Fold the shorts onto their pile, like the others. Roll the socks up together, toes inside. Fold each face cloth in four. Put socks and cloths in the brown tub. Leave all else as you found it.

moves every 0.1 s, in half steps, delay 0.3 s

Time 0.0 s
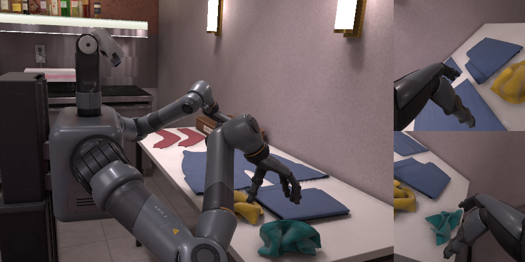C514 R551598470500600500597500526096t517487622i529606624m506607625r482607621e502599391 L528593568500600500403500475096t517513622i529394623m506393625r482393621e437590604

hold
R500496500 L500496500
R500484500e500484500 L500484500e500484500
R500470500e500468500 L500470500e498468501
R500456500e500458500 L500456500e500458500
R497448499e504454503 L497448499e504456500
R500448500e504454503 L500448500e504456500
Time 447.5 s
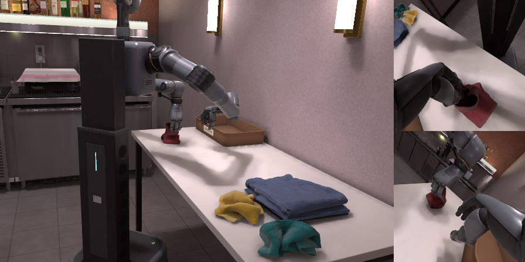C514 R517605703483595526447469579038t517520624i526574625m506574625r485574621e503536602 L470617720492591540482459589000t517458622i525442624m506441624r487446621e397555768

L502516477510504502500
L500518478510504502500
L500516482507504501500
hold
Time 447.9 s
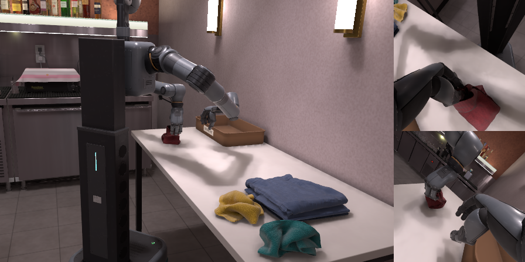C514 R517605703483595526447469579038t517520624i526574625m506574625r485574621e503536602 L471620715492587548485451586000t517458622i525442624m506441624r487446621e403556764

L501500497
hold
hold
hold
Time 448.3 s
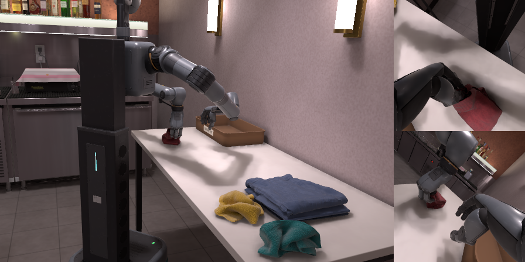C514 R517605703483595526447469579038t517520624i526574625m506574625r485574621e503536602 L471623712492585553488447584000t517458622i525442624m506441624r487446621e406556761

hold
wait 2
L497488508495500498500
L496476518490498498500
L495470521486498498500
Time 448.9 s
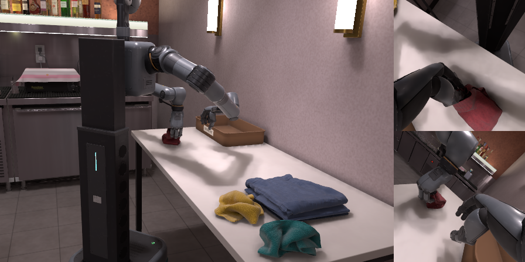C514 R517605703483595526447469579038t517520624i526574625m506574625r485574621e503536602 L471623711492585552488447584000t517458622i525442624m506441624r487446621e406556761

L493472521486498498500
L496474522486496498500
L496474522486496498500
L494476523485498496500
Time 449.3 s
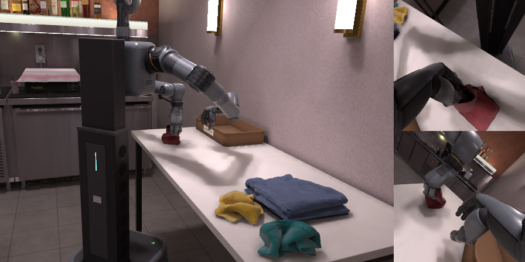C514 R517605703483595526447469579038t517520624i526574625m506574625r485574621e503536602 L471618715493589545486454588000t517458622i525442624m506441624r487446621e402555765

L494478523485498496500
L493480526486498498500
L494480528486498498500
L495480530486498498500
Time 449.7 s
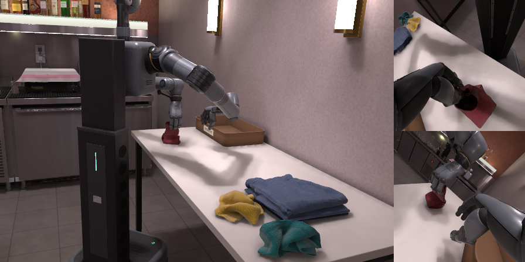C514 R517605703483595526447469579038t517520624i526574625m506574625r485574621e503536602 L469613719494594535483465592000t517458622i525442624m506441624r487446621e395555769

L494482528486498498500
L494484523485498496500
R500500500500498500500 L493486521485498496500
L496488520487498497500
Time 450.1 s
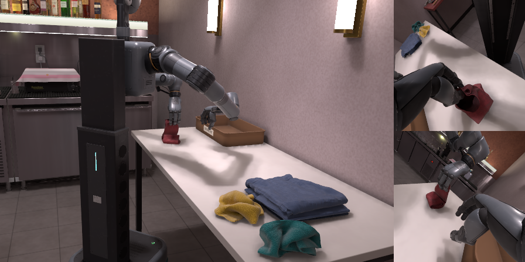C514 R517605703483595526447469579038t517520624i526574625m506574625r485574621e503536602 L468608725495597524481476595000t517458622i525442624m506441624r487446621e389555772

L498488514490498498500e487494506
L496490511493500499500
L497492508496500500500
hold
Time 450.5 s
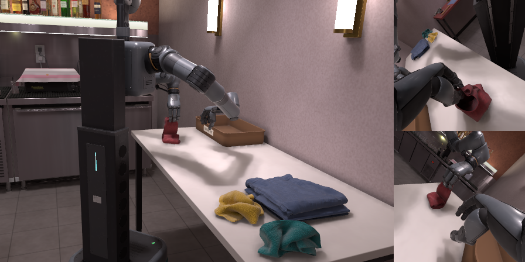C514 R517605703482595526446469579038t517520624i526574625m506574625r485574621e504536602 L467605729498599514479486597000t517458622i525442625m506441624r487446621e383556774

hold
L500500500
hold
L500498500
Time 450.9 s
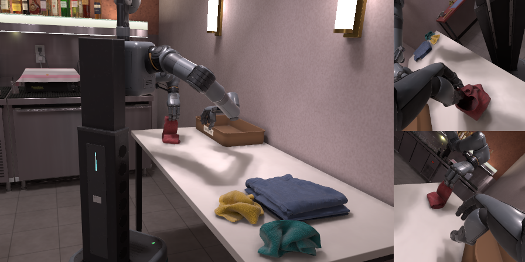C514 R517605703482595526447469579038t517520624i526574625m506574625r485574621e504536602 L467604730498599511479489597000t517458622i525442625m506441624r487446621e381555775

L500494500
L501490497500502500500
L502488495
L502488495
L502488495
L500488496500502500500
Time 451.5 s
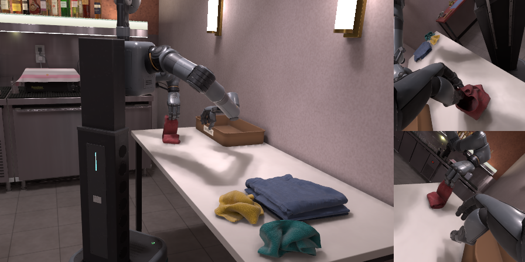C514 R517605703482595526447469579038t517520624i526574625m506574625r485574621e504536602 L467603730498599511480489597000t517458622i525442625m506441624r487446621e382554775

L500488496
L502490495
L501494497
hold
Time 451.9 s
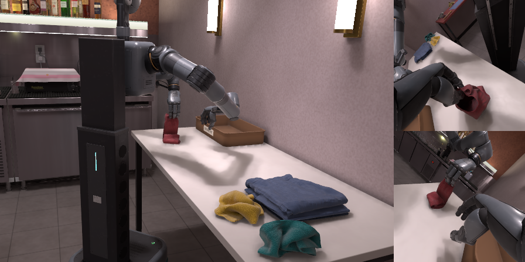C514 R517605703482595526447469579038t517520624i526574625m506574625r485574621e504536602 L467600729498599511481489597000t517458622i525442625m506441624r487446621e383554775

hold
hold
L500500500
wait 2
L503504483509502500500
L505510466517504503500
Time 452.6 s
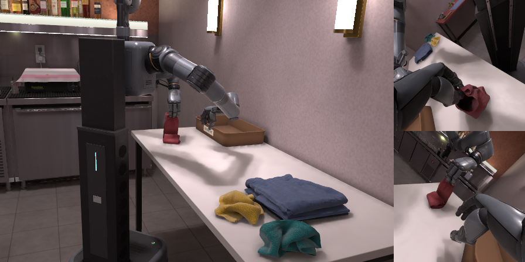C514 R517605703482595526447469579038t517520624i526574625m506574625r485574621e504536602 L468599728498599511481489597000t517458622i525442625m506441624r487446621e383553775

L507514461520504504500
L506516463520502504500
L505516466519502502500
L504516469519502502500
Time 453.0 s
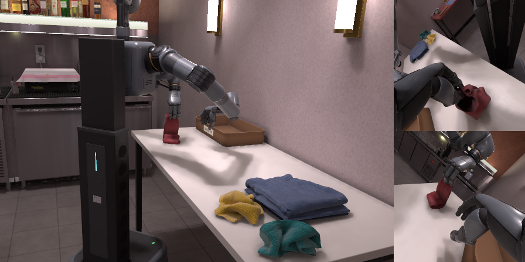C514 R517605703482595525446469579038t517520624i526574625m506574625r485574621e504536602 L468601724497598519483481597000t517458622i525442624m506441624r487446621e387552774

L503520470517502503500
L503522470515502504500
L504524469514502502500
L504524471514502502500
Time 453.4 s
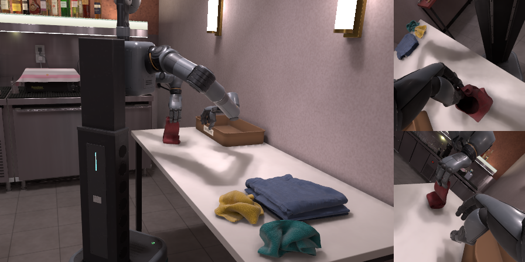C514 R517605703482595525447469579038t517520624i526574625m506574625r485574621e504536602 L469604717495594533485466593000t517458622i525442624m506441624r487446621e395551771

L503524474514502502500
L502526477514502502500
L501528479514502502500
L503528483512502501500
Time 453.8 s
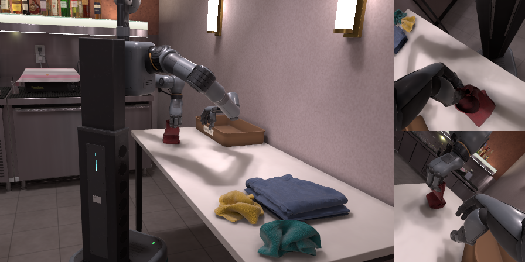C514 R517605703482595526447469579038t517520624i526574625m506574625r485574621e504536602 L470610711493590544487456589000t517458622i525442624m506441624r487446621e402551767

L502528486512502501500
L500528487509500500500
L501530488509500500500
L500530491509502500500
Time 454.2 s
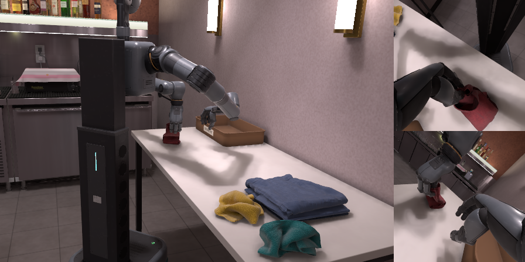C514 R517605703482595526447469579038t517520624i526574625m506574625r485574621e504536602 L471615708493585553489447584000t517458622i525442624m506441624r487446621e408551762

L501526493507502501500
L500524496505502502500
L499524498504500500500
L499524498e496522488
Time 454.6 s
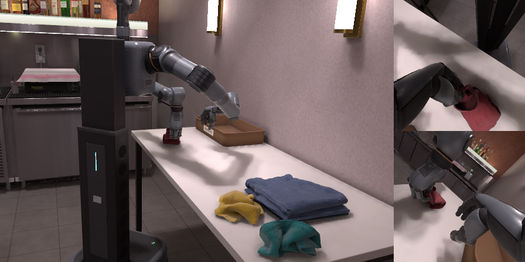C514 R517605703482595526447469579038t517520624i526574625m506574625r485574621e504536602 L471622706493581559490441580000t517458622i525442624m506441624r487446621e412553758

L499524498502500499500e491528487
L498520496e493524486
L499512498e496512493
Le499504498
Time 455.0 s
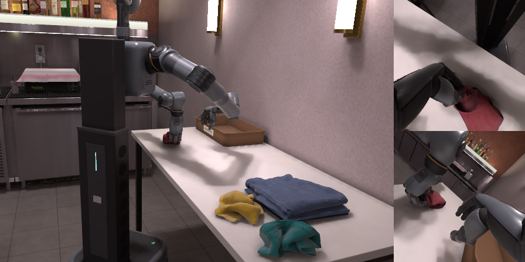C514 R517605703482595526447469579038t517520624i526574625m506574625r485574621e504536602 L471627705493579561490439578000t517458622i525442624m506441624r487446621e412555756

hold
hold
hold
hold
L498500501501500502500
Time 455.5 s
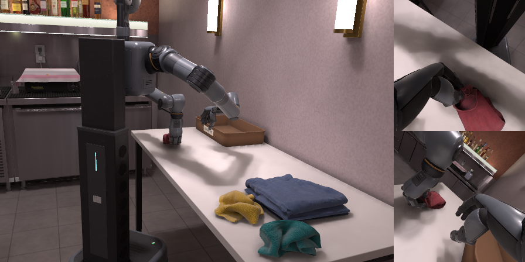C514 R517605703482595526447469579038t517520624i526574625m506574625r485574621e504536602 L471629705493579561490438578000t517458622i525442624m506441624r487446621e411558754

hold
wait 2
L501500497502500499500t501492497i499507497m500502499r500498500
L501500497503500501500t501503500i500500499m500499500r499494501e501508493
L501500497503500501500t500509502i500498501m500498501r499493500e499514489
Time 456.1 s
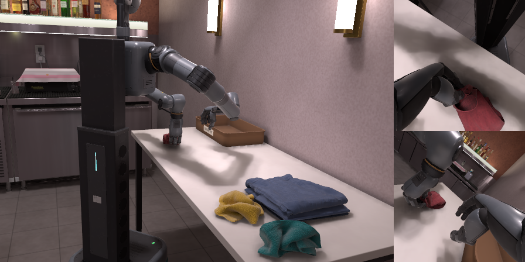C514 R517605703482595526447469579038t517520624i526574625m506574625r485574621e504536602 L471629705492578562490438578000t517458622i525442624m506441624r487446621e411558754

L500500496503500501500t500515502i501492501m500493501r499491500e500510491
L499500494503500501500t500511502i500495501m500497501r500496500
L500498491t500510500i501493500m500493500r499493500
L501494488t500501500i500499500m500499500r500499500
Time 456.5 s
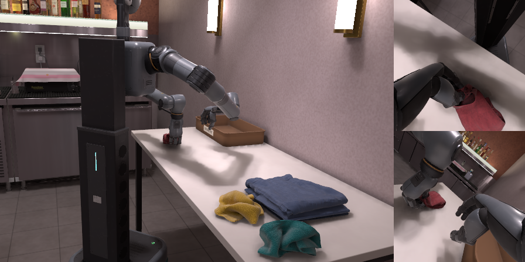C514 R517605703482595526447469579038t517520624i526574625m506574625r485574621e504536602 L471629704492577563491437577007t517463623i525440625m506440624r486440621e411560753

L501490484t500504500i500495500m500495500r499494500
L502484481t500501500i500499500m500499500r500498500
L502478486497500499500t500505500i501494500m500494500r499494500
L501472493493500499500t500501500i500499500m500499500r500499500
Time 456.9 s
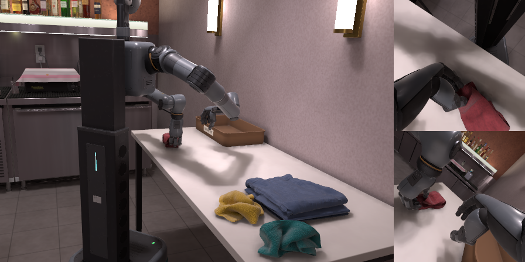C514 R517605703482595526447469579038t517520624i526574625m506574625r485574621e504536602 L471629702492577564491436576022t517473624i525434625m506434625r486435621e412560751

L501466497486500498500t500506500i501494500m500494500r499494500
L500460500483500497500t500501500i500499500m500499500r500499500
L499462503483500497500t500507500i501494500m500494500r499494500e488484526
L498466505484500499500t500501500i500499500m500499500r500499500e491474531
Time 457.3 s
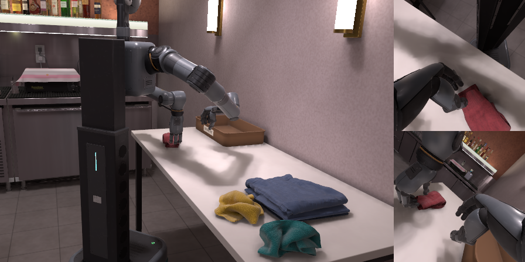C514 R517605703482595526447469579038t517520624i526574625m506574625r485574621e504536602 L471623699492579561490439579030t517476624i526430625m506430625r485430621e413560751

L499470512484498499500t500506500i501494500m500494500r499494500e485482532
L498474519481498498500t500501500i500499500m500499500r500499500e473496531
L496476527481498498500t500506500i501494500m500494500r499494500
L492478533483500497500t500501500i500500499m500499500r500499500
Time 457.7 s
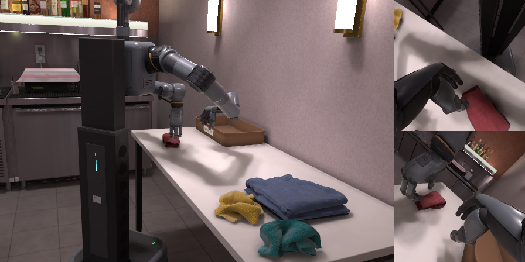C514 R517605703482595526447469579038t517520624i526574625m506574625r485574621e504536602 L471616700494586551490448585038t517481624i526426625m506426625r485426621e410556756

L493482535483500497500t500506500i501494500m500494500r499494500
L495486534484498499500t500501500i500499500m500499500r500499500
L496490531484498499500t500507500i501493500m500494500r499494500
L495494530486498498500t500502500i500499500m500499500r500499500
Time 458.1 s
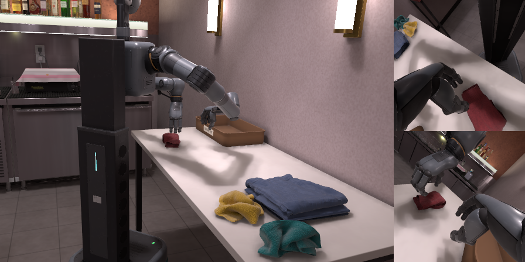C514 R517605703482595526447469579038t517520624i526574625m506574625r485574621e504536602 L470611705495593537488462592046t517484624i526422625m506421625r485421621e403556763

L496498527487498497500t500507500i501494500m500494500r499494500
L496500524488500499500t500502500i500498500m500498500r500498500
L497500521490500498500t500507500i501493500m500493500r499493500
L497500521490498498500t500503500i500498500m500497500r500498500
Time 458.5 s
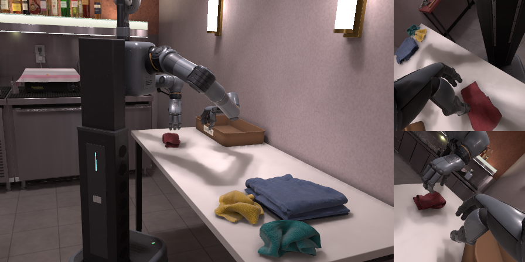C514 R517605703482595526447469579038t517520624i526574625m506574625r485574621e504536602 L469609712496596526486473595055t516489624i527417625m506417625r484417621e396557768

L496502520491498500500t500508500i501493500m500493500r499493500
L497502521491500500500t500503500i500497500m500497500r500497500
L496500520490500498500t500508500i501492500m500492500r499492500
L496502520490498498500t500504500i500496500m500496500r500496500
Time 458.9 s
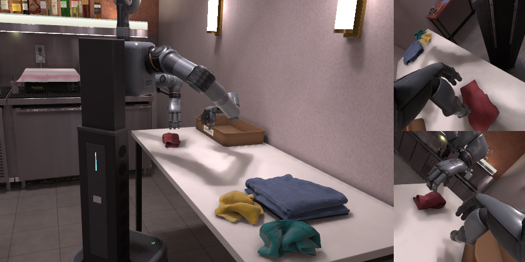C514 R517605703482595526447469579038t517520624i526574625m506574625r485574621e504536602 L469609715497598519485481597066t516494624i527412625m506412625r484412621e390558769

L498502519488498499500t501509500i501492500m500491500r499491500
L497504517490500498500t501508499i501493500m500492500r499492500
L498502510495500498500
Li500497499
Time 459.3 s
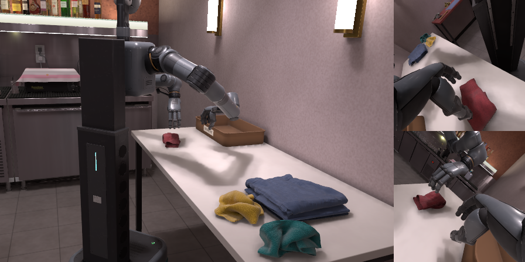C514 R517605703482595526447469579038t517520624i526574625m506574625r485574621e504536602 L468609719498599512485488598080t516501624i528405625m506405625r483405621e386559770

Li500499500
hold
L499504503t500502500i500496499m500498500r500498500
L494520514498502501500
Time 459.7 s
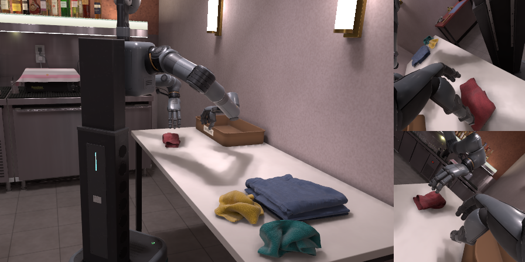C514 R517605703482595526447469579038t517520624i526574625m506574625r485574621e504536602 L468610722499600507484493598094t517509623i529399625m506398625r482398621e384560771

L490536525498504501500m500497499r500498500
L491542527497504499500t500502499i500498499m500497499r500497500
L493542521497504499500t500502500
L496540511
